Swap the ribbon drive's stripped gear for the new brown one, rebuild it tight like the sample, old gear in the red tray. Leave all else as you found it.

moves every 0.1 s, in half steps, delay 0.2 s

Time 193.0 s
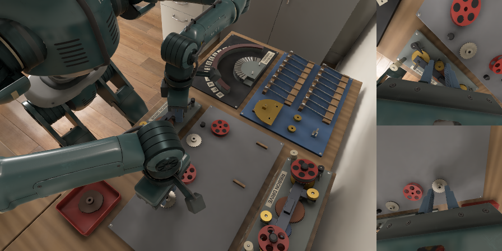C554 R495632299500600501444501417028e424565273 L500632356500600501503501400027e537580420

L500500500500480500500
L500500500500564500500
L498500500500604500500
L498500500500612500500
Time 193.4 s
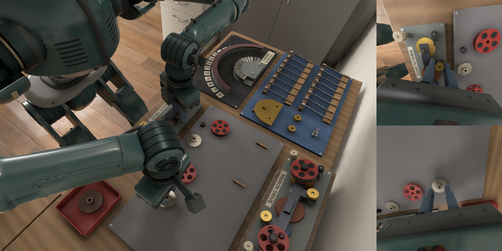C554 R495632299500600501444501417028e424565273 L500632355500600501555501416020e537579420

L498500500500610502494
L498500500500612502500e500496502
L498500500500612502500
L498500500500612502500
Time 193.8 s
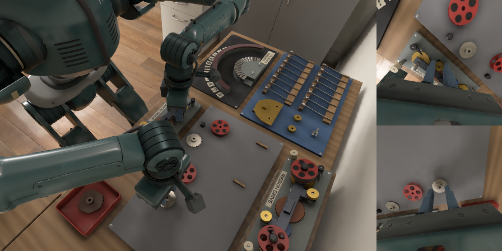C554 R495632299500600501444501417028e424565273 L500632356500600500469501405020e537580420

L498500500500610502500
L498500500500610502500
L498500500500612500500
L498500500500612500500e500500500
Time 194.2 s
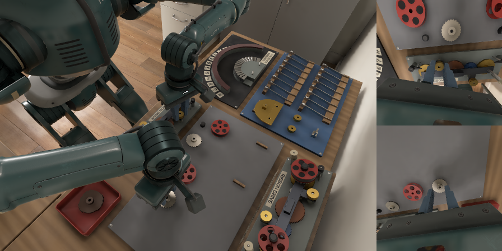C554 R495632299500600501444501417028e424565273 L500632356500600500414500449020e537580420

L498500500500612502500
L498500500502612501500
L498500500502612501500
L498500500500612502500
